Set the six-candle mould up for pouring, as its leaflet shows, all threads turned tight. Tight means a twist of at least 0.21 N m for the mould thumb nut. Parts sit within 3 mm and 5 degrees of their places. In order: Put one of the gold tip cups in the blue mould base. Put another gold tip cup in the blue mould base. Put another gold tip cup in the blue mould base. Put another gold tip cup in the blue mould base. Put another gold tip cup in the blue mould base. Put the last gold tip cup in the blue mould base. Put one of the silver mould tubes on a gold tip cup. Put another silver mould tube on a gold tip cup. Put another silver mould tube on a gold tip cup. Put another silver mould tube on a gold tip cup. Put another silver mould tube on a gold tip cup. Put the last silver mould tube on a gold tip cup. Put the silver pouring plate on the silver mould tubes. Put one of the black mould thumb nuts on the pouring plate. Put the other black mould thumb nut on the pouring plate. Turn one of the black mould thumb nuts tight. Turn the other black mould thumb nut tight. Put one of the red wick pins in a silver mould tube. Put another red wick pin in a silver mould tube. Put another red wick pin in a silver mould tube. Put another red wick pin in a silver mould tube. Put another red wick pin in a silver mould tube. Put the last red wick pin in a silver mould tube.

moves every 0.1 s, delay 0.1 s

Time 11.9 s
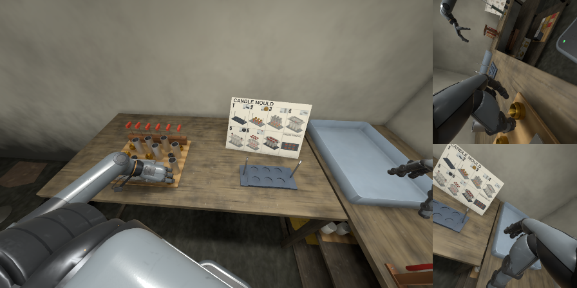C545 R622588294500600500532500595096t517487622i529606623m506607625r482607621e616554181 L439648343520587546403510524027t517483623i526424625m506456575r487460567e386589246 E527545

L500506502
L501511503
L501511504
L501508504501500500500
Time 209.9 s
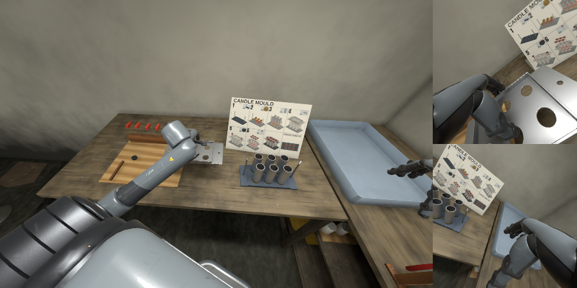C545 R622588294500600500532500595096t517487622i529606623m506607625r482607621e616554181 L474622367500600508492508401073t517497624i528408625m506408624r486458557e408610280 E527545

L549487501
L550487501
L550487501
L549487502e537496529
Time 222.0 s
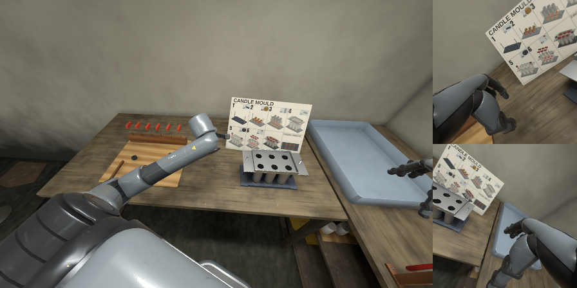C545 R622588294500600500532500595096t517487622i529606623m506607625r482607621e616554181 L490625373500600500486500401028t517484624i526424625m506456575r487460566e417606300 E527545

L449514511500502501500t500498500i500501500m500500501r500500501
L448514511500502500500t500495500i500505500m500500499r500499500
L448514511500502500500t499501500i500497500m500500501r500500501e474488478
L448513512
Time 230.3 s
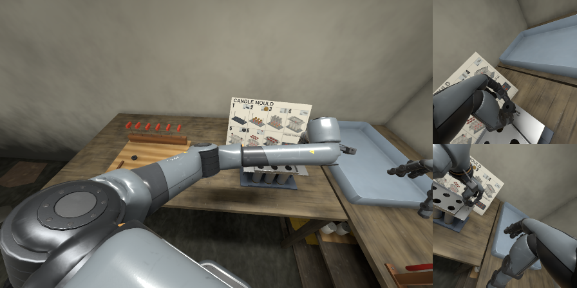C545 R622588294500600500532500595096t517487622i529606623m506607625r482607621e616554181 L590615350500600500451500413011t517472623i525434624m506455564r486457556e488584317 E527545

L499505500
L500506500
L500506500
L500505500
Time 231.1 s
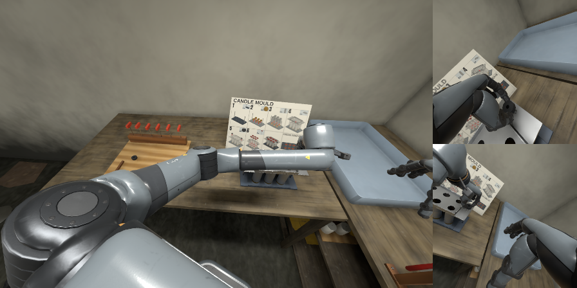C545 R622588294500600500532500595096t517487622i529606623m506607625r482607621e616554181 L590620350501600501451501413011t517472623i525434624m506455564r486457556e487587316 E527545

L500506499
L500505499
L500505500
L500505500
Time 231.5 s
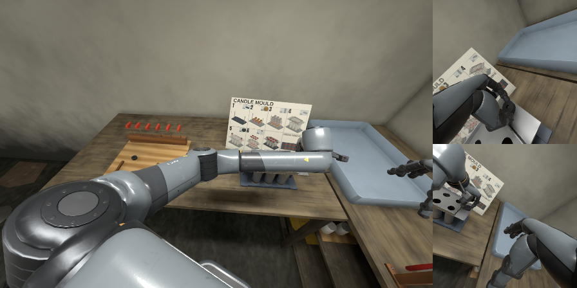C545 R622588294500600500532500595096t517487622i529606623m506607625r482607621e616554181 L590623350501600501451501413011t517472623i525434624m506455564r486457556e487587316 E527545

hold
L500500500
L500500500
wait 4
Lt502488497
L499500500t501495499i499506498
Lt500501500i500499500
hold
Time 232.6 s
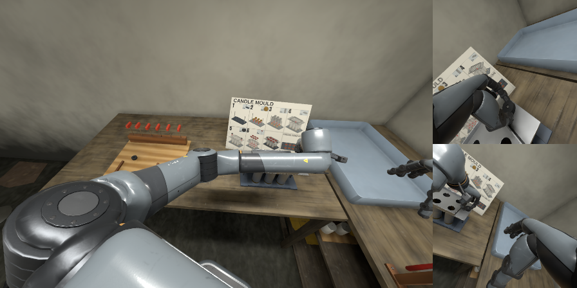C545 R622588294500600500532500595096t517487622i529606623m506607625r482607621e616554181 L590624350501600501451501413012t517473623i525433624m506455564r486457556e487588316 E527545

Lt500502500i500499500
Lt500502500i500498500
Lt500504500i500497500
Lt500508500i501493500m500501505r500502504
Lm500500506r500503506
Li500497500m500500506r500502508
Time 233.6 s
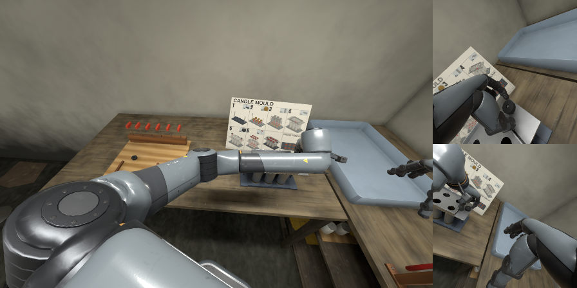C545 R622588294500600500532500595096t517487622i529606623m506607625r482607621e616554181 L590624350501600501451501413025t517482623i526425625m506456573r487460565e487588316 E527545

L499482500
L491471502500499500500
L478465504500498501500
L463472506500496501500
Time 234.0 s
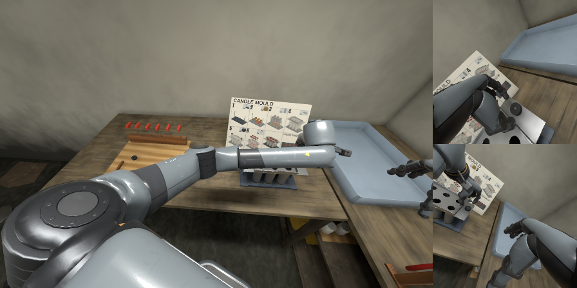C545 R622588294500600500532500595096t517487622i529606623m506607625r482607621e616554181 L587615350501600501452501412025t517482623i526425625m506456575r487460566e486586317 E527545

L452487508500494502500
L446498509500493503500e460511509
L445505509500493503500e458512506
L446509509499492503500e459513502
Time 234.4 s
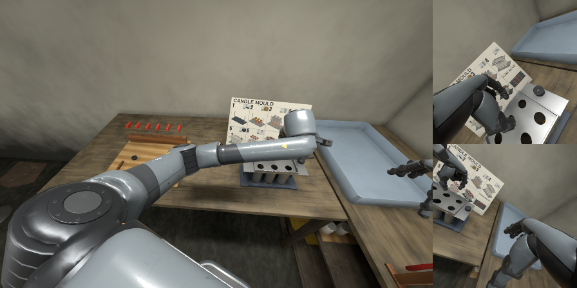C545 R622588294500600500532500595096t517487622i529606623m506607625r482607621e616554181 L566609354499600502459501409025t517482623i526425625m506456575r487460566e473589322 E527545

L446510508499492503500e460512499
L445510508500491503500e460510497
L445510509500490504500
L445510509500490504500
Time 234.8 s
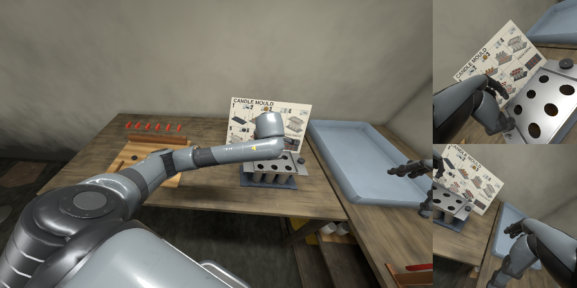C545 R622588294500600500532500595096t517487622i529606623m506607625r482607621e616554181 L542614357495600501472500404025t517482623i526425625m506456575r487460566e454595322 E527545

L447510508500490504500
L447510509500490504500
L447510509499489504500e463500490
L446510508499489504500e463498489
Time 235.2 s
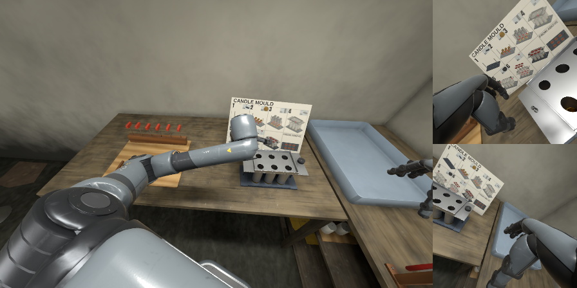C545 R622588294500600500532500595096t517487622i529606623m506607625r482607621e616554181 L519618362490599500486499401025t517482623i526425625m506456575r487460566e438598318 E527545

L447510508500489504500e465498487
L447510509500489504500e467497486
L447509509500489504500e468495485
L447509509500488505500e469494484
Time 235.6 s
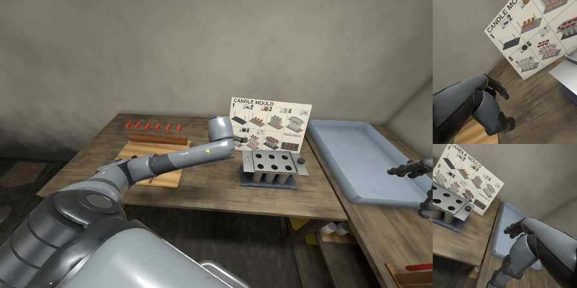C545 R622588294500600500532500595096t517487622i529606623m506607625r482607621e616554181 L495622365485599498503498400025t517482623i526425625m506456575r487460566e422597312 E527545

L447509509500488504500e472493484
L447510509500489504500e472492483
L447510509500489504500e474491483
L447509509500489504500e476490483
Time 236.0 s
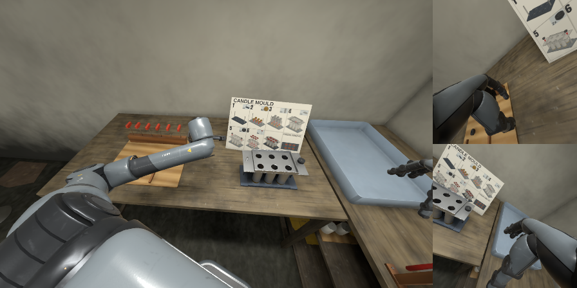C545 R622588294500600500532500595096t517487622i529606623m506607625r482607621e616554181 L471626369480598495521499402025t517482623i526425625m506456575r487460566e408593305 E527545

L447509509500489504500e478490483
L447509508501489504500e480490483
L447510508501490504500e482490483
L447510509500490504500e484490485
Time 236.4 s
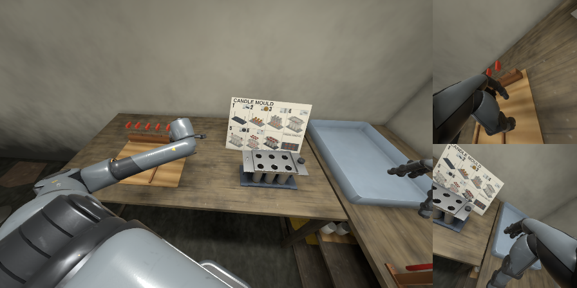C545 R622588294500600500532500595096t517487622i529606623m506607625r482607621e616554181 L447630373476597492537501407025t517482623i526425625m506456575r487460566e398589297 E527545

L446510509500490504500e487490487
L447510509500491503500e488491487
L447509509501491503500e490492489
L447509509501491503500e491493490
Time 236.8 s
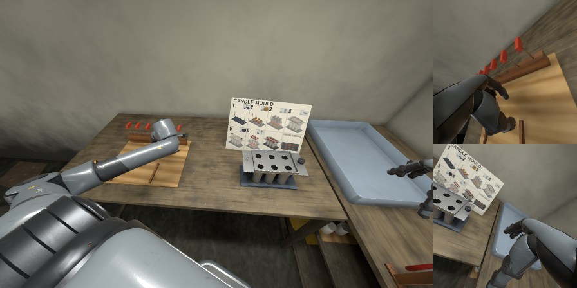C545 R622588294500600500532500595096t517487622i529606623m506607625r482607621e616554181 L424634377473596488550503413025t517482623i526425625m506456575r487460566e392585291 E527545

L447509509500492503500
L447510509500493503500
L448511508500494503500
L452515506501495502500
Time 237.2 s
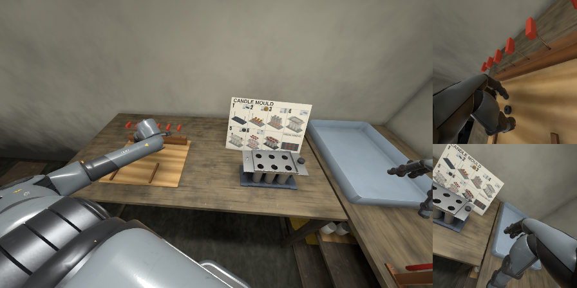C545 R622588294500600500532500595096t517487622i529606623m506607625r482607621e616554181 L400639381471594484560505420025t517482623i526425625m506456575r487460566e389582287 E527545

L457521503501495502500e499500497
L469523501
L484520499
L494513498
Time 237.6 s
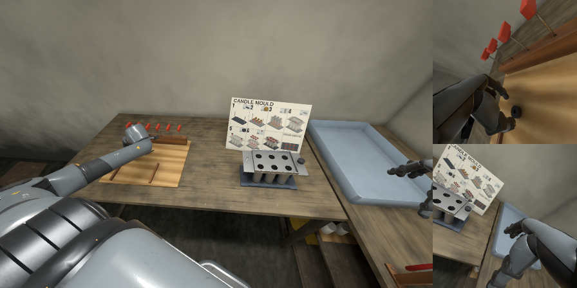C545 R622588294500600500532500595096t517487622i529606623m506607625r482607621e616554181 L384647382470594483564506424025t517482623i526425625m506456575r487460566e388583286 E527545

hold
L500501499
hold
hold
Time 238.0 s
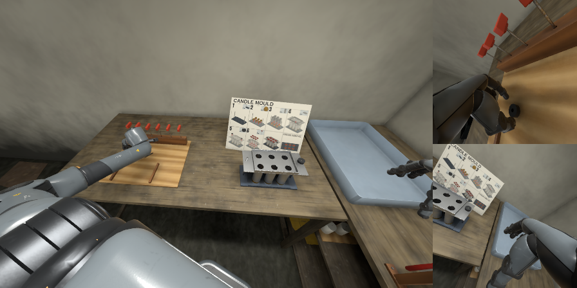C545 R622588294500600500532500595096t517487622i529606623m506607625r482607621e616554181 L382650382470594483564507423025t517482623i526425625m506456575r487460566e388584285 E527545

L499506499
L498512498
L498512498
L498509499
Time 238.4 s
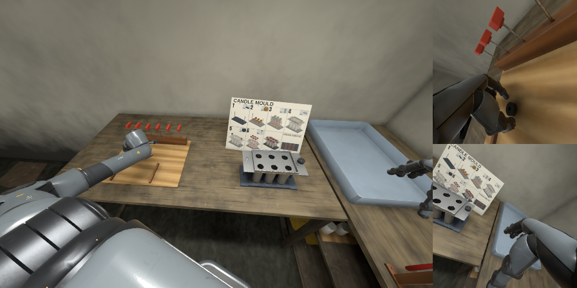C545 R622588294500600500532500595096t517487622i529606623m506607625r482607621e616554181 L382653381470594483564507423025t517482623i526425625m506456575r487460566e389585285 E527545

L498505499
hold
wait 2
Lt500496500i500504500
hold
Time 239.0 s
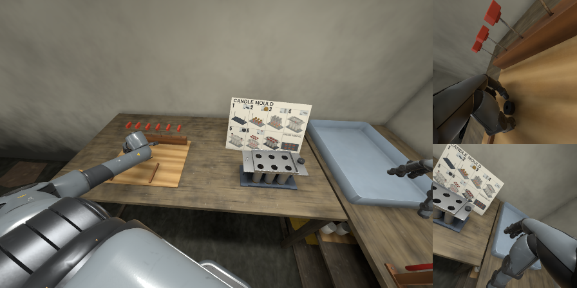C545 R622588294500600500532500595096t517487622i529606623m506607625r482607621e616554181 L381655381470594483564507423025t517482623i526425625m506456575r487460566e389586285 E527545

Lt500496500i500504500
Lt500497500i500504500
Lt500497500i500504500
Lt500497500i500504500
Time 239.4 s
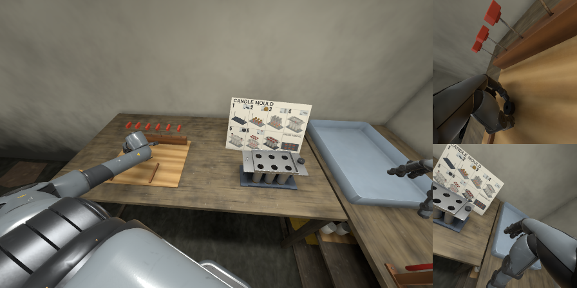C545 R622588294500600500532500595096t517487622i529606623m506607625r482607621e616554181 L381655381470594483564507423018t517478623i526430625m506456575r487460566e389586285 E527545

Lt500497500i500504500
Lt500497500i500504500
Lt500497500i500499500
Li500503499
Lt500492498i499509497m500500497r500500498
Lt501487496i499516495r500500497
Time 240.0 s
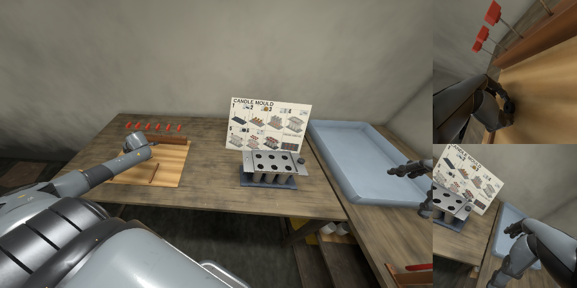C545 R622588294500600500532500595096t517487622i529606623m506607625r482607621e616554181 L381655381470594483564507423014t517475623i525433625m506456575r487460566e389586285 E527545

L501497500t502486496m500500497
L503491501m500500497r500500497
L508484502t503486497i499514496m500500497r500500497
L514479502m500500497
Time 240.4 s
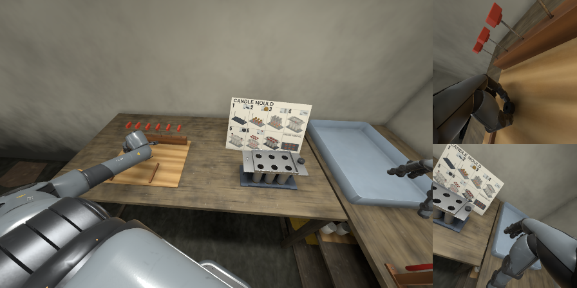C545 R622588294500600500532500595096t517487622i529606623m506607625r482607621e616554181 L382653381470594483564507423011t516473623i525435624m506456571r487460563e389585285 E527545

L525476500m500500497r500500497
L537477496e500495506
L546481494m500500497r500499497
L549485492
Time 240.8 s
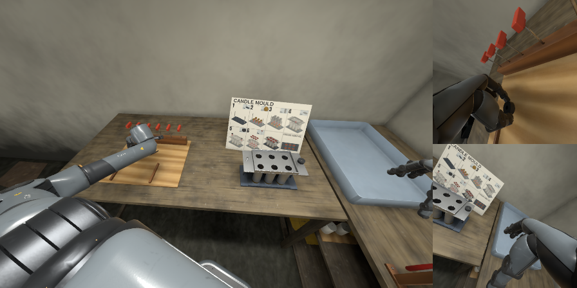C545 R622588294500600500532500595096t517487622i529606623m506607625r482607621e616554181 L393644381470594484564507423011t516473623i525435625m506456567r487460560e389583286 E527545

L551487490499501500500m500500497r500499498
L551489490
L550489491500501500500e514510515
L551488491m500499499r500499499e515510516
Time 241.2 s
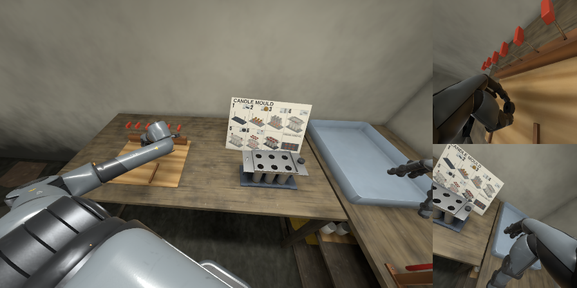C545 R622588294500600500532500595096t517487622i529606623m506607625r482607621e616554181 L415638377469594484563507423011t516473623i525435625m506456564r487459557e393587290 E527545

L551488490500501499500e518511517
L550489490499501499500
L550489490499501500500
L553489491499502500500e517485533
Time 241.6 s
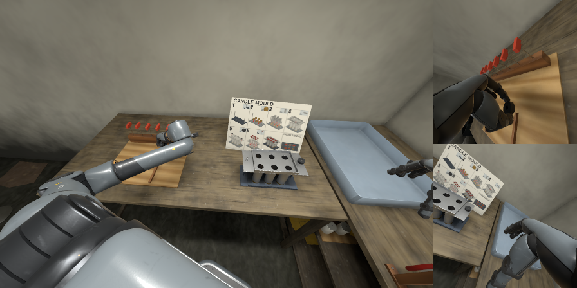C545 R622588294500600500532500595096t517487622i529606623m506607625r482607621e616554181 L437633372470594485562507422012t516473623i525435625m506455563r486458557e401592298 E527545

L553489491e510451547
L548489490e514441548
L547490489499500499500e523447542
L548489490e531456536
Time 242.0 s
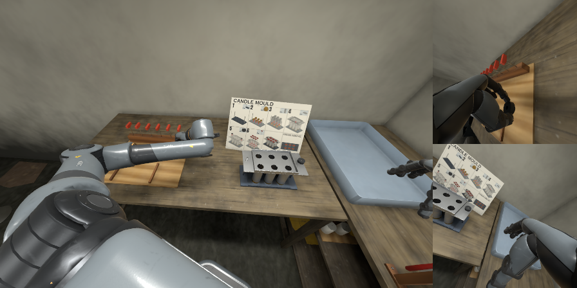C545 R622588294500600500532500595096t517487622i529606623m506607625r482607621e616554181 L460628368468594486560508420012t516473623i525436625m506455563r486458557e409578315 E527545

L549488490499501499500e536463531
L549488490e542468527
L549488491e544473522
L550488491e547476518
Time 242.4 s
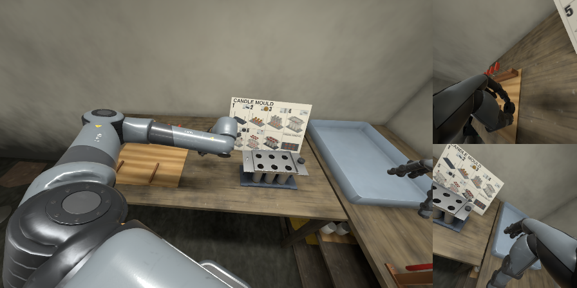C545 R622588294500600500532500595096t517487622i529606623m506607625r482607621e616554181 L482623363468594486559507419012t516473623i525436625m506455563r486458557e425561329 E527545

L550489490499501500500e547481513
L550488491t504486496i499514495e548480509
Re501501500 L550488491500501499500e550475505
L550488490e552473500
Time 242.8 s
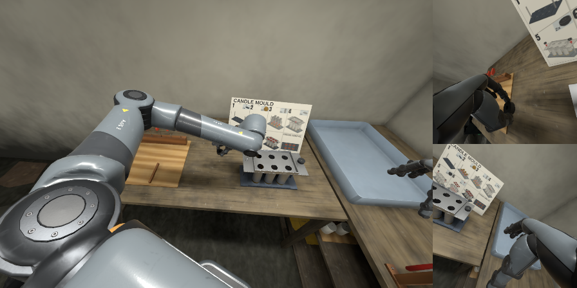C545 R622588294500600500532500595096t517487622i529606623m506607625r482607621e616554181 L504618359468594485558507419012t516473623i525436625m506455563r486458557e446552335 E527545

L548489491500501500500e553473495
L545490492500501500500e550473490
L535494494e538478489
L521501496e524490492
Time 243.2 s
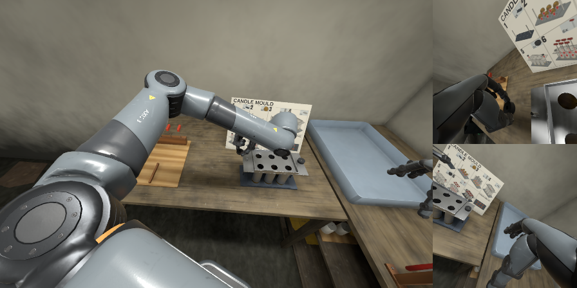C545 R622588294500600500532500595096t517487622i529606623m506607625r482607621e616555181 L525613355468594486557507418012t517474623i525436624m506455563r486458557e469540333 E527545

L509504498e512497496
hold
hold
L500500500
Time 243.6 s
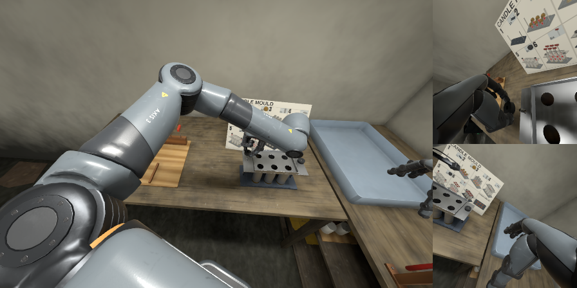C545 R622588294500600500532500595096t517487622i529606623m506607625r482607621e616555181 L532614354468594486557507418012t517474623i525436624m506455563r486458557e476537331 E527545

hold
hold
hold
hold
L501502499501500501500
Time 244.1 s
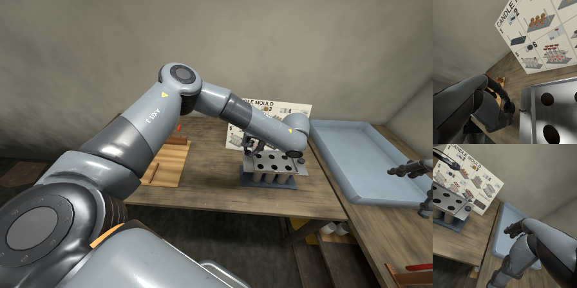C545 R622588294500600500532500595096t517487622i529606623m506607625r482607621e616555181 L532614354469594486557507418012t517474623i525436624m506455563r486458557e476537331 E527545

L503504499502500501500e507498497
L503505500502500502500e510498496
L502504500502500501500e508498497
L501504500e505498498
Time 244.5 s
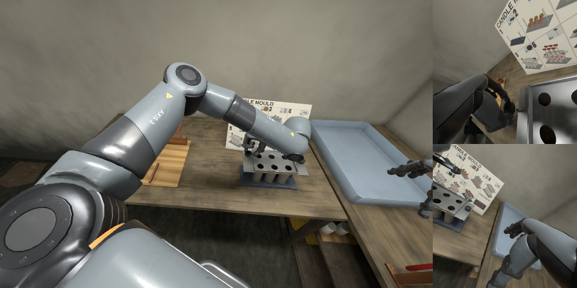C545 R622588294500600500532500595096t517487622i529606623m506607625r482607621e616555181 L533616354467593488557510418012t517474623i525436624m506455563r486458557e479537330 E527545

L500505500e505498498
L499506500e505498498
L499505500e505497498
L500505500e504497498
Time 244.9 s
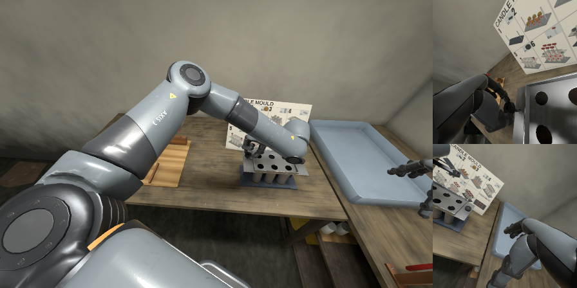C545 R622588294500600500532500595096t517487622i529606623m506607625r482607621e616555181 L533618354467594489557510418012t517474623i525436624m506455563r486458557e481536329 E527545

L500505500e505498498
L499505500
L500505500
L500505500
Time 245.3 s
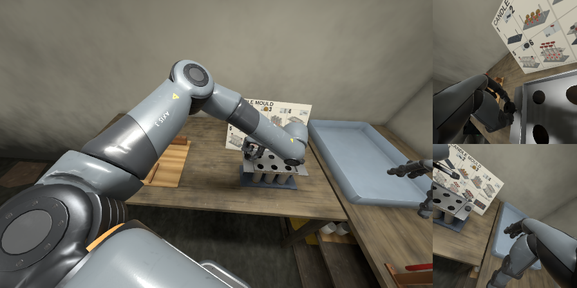C545 R622588294500600500532500595096t517487622i529606623m506607625r482607621e616555181 L533621354467594489557510418012t517474623i525436624m506455563r486458557e482535328 E527545

L500505500
L500506500
L500505500
L500500500
